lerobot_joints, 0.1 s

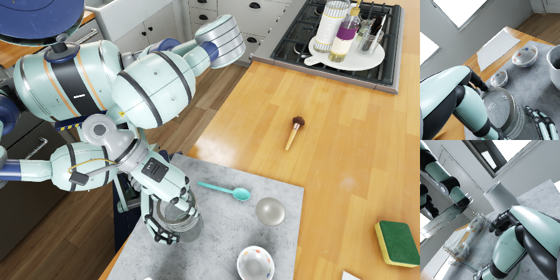R joints 104 -8 -118 102 -164 82 22, 543 214 974, 55 80 -24, 82 -57 0, 77, tips 15 1 125, 21 92 126, 4 94 125, -12 92 121. L joints -52 145 69 105 81 -102 105, 547 217 1077, 0 10 -99, -70 -71 -7, 58, tips 15 3 125, 15 -96 127, 7 -45 63, -11 -43 56. Torso joints 316. Camera 770 257 1550, -61 13 -78, 28 96 -6
{"right_j1.pos": 104.2, "right_j2.pos": -8.0, "right_j3.pos": -118.1, "right_j4.pos": 102.4, "right_j5.pos": -163.7, "right_j6.pos": 82.0, "right_j7.pos": 22.1, "right_grip.pos": 80, "right_thumb_x.pos": 15.3, "right_thumb_y.pos": 0.9, "right_thumb_z.pos": 124.5, "right_index_x.pos": 21.1, "right_index_y.pos": 92.5, "right_index_z.pos": 125.6, "right_middle_x.pos": 3.9, "right_middle_y.pos": 93.6, "right_middle_z.pos": 125.4, "right_ring_x.pos": -12.2, "right_ring_y.pos": 91.6, "right_ring_z.pos": 121.5, "left_j1.pos": -51.8, "left_j2.pos": 145.0, "left_j3.pos": 69.4, "left_j4.pos": 105.4, "left_j5.pos": 81.5, "left_j6.pos": -101.6, "left_j7.pos": 105.1, "left_grip.pos": 61, "left_thumb_x.pos": 14.9, "left_thumb_y.pos": 3.1, "left_thumb_z.pos": 124.7, "left_index_x.pos": 15.2, "left_index_y.pos": -95.7, "left_index_z.pos": 126.5, "left_middle_x.pos": 6.7, "left_middle_y.pos": -44.9, "left_middle_z.pos": 62.7, "left_ring_x.pos": -10.7, "left_ring_y.pos": -42.9, "left_ring_z.pos": 55.8, "t1.pos": 316.0}

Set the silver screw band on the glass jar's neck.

{"right_j1.pos": 104.2, "right_j2.pos": -8.0, "right_j3.pos": -118.0, "right_j4.pos": 102.4, "right_j5.pos": -163.7, "right_j6.pos": 82.1, "right_j7.pos": 22.2, "right_grip.pos": 65, "right_thumb_x.pos": 16.9, "right_thumb_y.pos": 34.0, "right_thumb_z.pos": 122.3, "right_index_x.pos": 20.4, "right_index_y.pos": 74.9, "right_index_z.pos": 125.6, "right_middle_x.pos": 3.8, "right_middle_y.pos": 84.6, "right_middle_z.pos": 125.3, "right_ring_x.pos": -11.7, "right_ring_y.pos": 86.9, "right_ring_z.pos": 121.6, "left_j1.pos": -52.0, "left_j2.pos": 145.2, "left_j3.pos": 68.8, "left_j4.pos": 106.7, "left_j5.pos": 80.2, "left_j6.pos": -100.8, "left_j7.pos": 103.7, "left_grip.pos": 45, "left_thumb_x.pos": 15.9, "left_thumb_y.pos": -19.7, "left_thumb_z.pos": 125.8, "left_index_x.pos": 15.9, "left_index_y.pos": -74.8, "left_index_z.pos": 128.4, "left_middle_x.pos": 6.7, "left_middle_y.pos": -44.9, "left_middle_z.pos": 62.6, "left_ring_x.pos": -10.7, "left_ring_y.pos": -43.0, "left_ring_z.pos": 55.7, "t1.pos": 316.0}
